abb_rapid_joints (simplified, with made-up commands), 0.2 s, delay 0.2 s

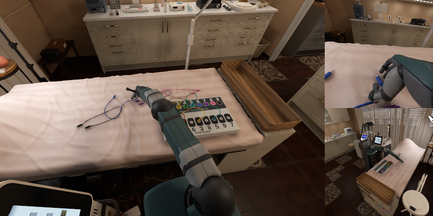R joints -12 83 40 8 49, 864 207 15, 24 52 -82, 90 -43 0, 22, tips 17 21 106, 17 72 108, 6 44 75. Torso joints 620. Base. Head -12 49. Camera 17 156 798, 64 -14 -75, -21 -98 0
MoveAbsJ [-12.0,82.8,39.8,8.4,49.5], v10, fine, tool0;
g_MoveTo 21.9;
Set_thumb [16.6,21.1,106.1];
Set_index [16.6,72.2,108.0];
Set_middle [6.0,43.9,74.7];
Set_torso [619.9];
Set_base [0.0,0.0,0.0];
Set_head [-12.3,48.9];

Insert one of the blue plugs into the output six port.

MoveAbsJ [-11.7,88.2,32.1,10.8,49.3], v200, fine, tool0;
g_MoveTo 22.2;
Set_thumb [16.7,21.0,105.5];
Set_index [16.7,72.2,108.1];
Set_middle [6.0,43.9,74.6];
